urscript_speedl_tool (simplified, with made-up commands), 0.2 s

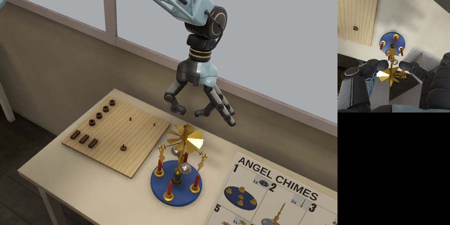R 118 600 618, -2 97 -25, 99 -1 -13, 24, tips 0 -25 158, 30 125 157, 0 23 160, -30 123 159. Camera 852, 6 70 72, 100 -9 0

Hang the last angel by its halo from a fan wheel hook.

speedl(in_tool([0.102, 0.011, -0.105, 0.00, 0.00, 0.00]), a=5)
rq_move(214)
set_thumb([0.000, 0.000, 0.000])
set_index([0.000, 0.000, 0.000])
set_middle([0.000, 0.000, 0.000])
set_ring([0.000, 0.000, 0.000])
